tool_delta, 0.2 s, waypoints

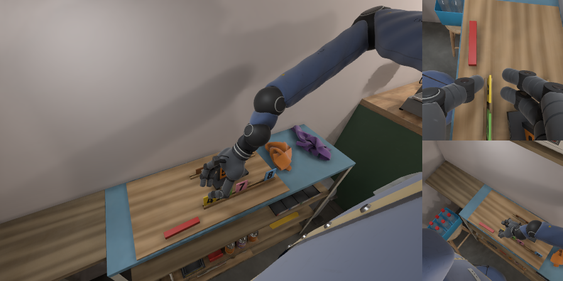R -11 574 377, -53 84 -14, -36 -8 93, 25, tips 0 -24 177, 15 23 178, -15 23 178. Camera 701, -1 68 74, 100 1 0

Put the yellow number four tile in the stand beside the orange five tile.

R493496514501500499496t500504500i500497501m500497501
